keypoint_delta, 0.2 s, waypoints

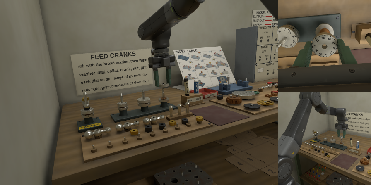R 97 144 779, 0 100 0, 93 0 37, 49. Camera 1129, -2 22 97, 100 8 0

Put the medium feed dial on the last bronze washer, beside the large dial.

R499519500509501504492501497
